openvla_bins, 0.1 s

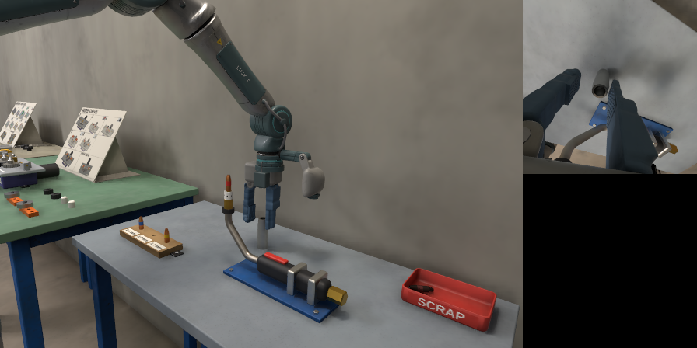R 17 120 814, -2 98 21, 85 13 -52, 46. Camera 369, 2 -97 -22

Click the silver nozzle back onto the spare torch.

128 133 129 128 128 128 131
